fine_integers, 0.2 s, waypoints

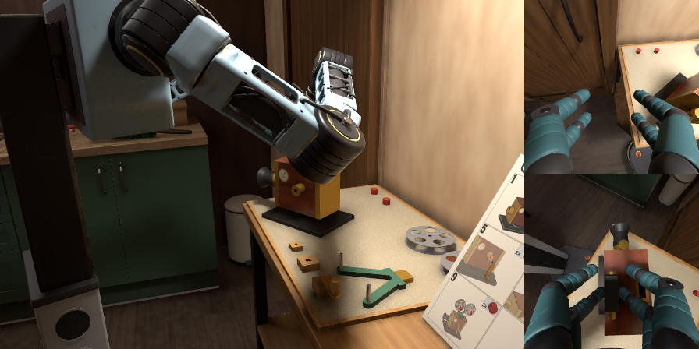R 434 -22 195, -11 48 -87, 97 22 0, 36, tips 19 -26 131, 19 26 131, -19 16 131, -19 -16 131. L 521 221 208, 58 -28 -76, -42 -91 1, 57, tips 19 37 131, 19 -37 131, -19 -37 131, -19 37 131. Base. Camera -142 -835 456, 49 82 -31, 85 -52 -5
43443,-2199,19479,-16842,-21195,-4478,3555,1867,-2575,13088,1857,2599,13089,-1857,1592,13115,-1857,-1555,13094,52106,22124,20845,27447,-6075,10034,5750,1858,3703,13112,1857,-3666,13118,-1857,-3740,13091,-1857,3670,13133,0,0,0

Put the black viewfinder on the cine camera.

43478,-2199,18825,-16842,-21199,-4472,3569,1867,-2583,13072,1857,2589,13127,-1857,460,12732,-1857,-384,12665,52116,22113,20842,27426,-6191,10075,5764,1858,3723,13113,1857,-3671,13113,-1857,-3771,13121,-1857,3663,13135,-7,35,2
